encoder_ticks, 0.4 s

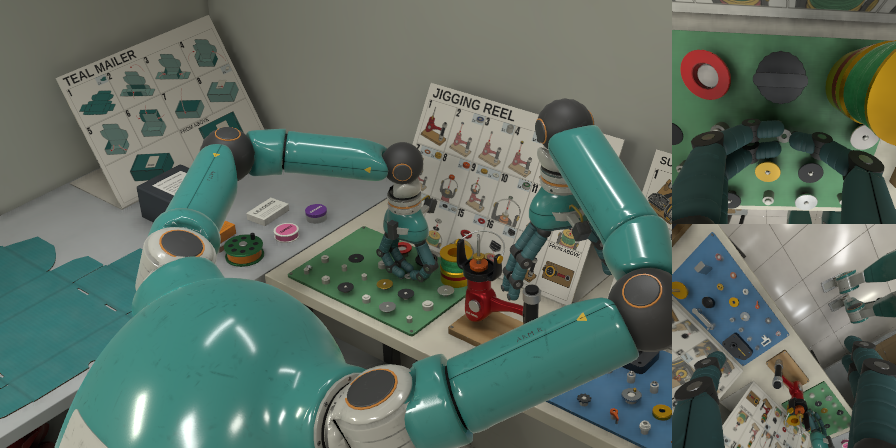R joints 133 67 -69 99 113 -106 -89, 482 -156 254, 1 0 -100, -90 43 0, 126, tips 0 -75 146, 12 74 147, -12 74 147. L joints 106 71 -79 90 -86 81 -41, 572 271 7, 0 -1 -100, 12 -99 1, 6, tips 0 14 130, 12 -8 131, -12 -10 131. Torso joints 356. Base. Camera -537 -1011 1153, 51 69 -52, 77 -63 -8
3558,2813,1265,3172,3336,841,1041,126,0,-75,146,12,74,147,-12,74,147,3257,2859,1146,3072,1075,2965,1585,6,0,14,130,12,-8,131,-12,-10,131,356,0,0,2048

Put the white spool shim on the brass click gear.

3558,2814,1265,3172,3336,841,1040,126,0,-75,146,12,74,147,-12,74,147,3321,2869,1180,3072,1112,3050,1593,0,0,10,127,12,-5,130,-12,-6,129,356,0,0,2048
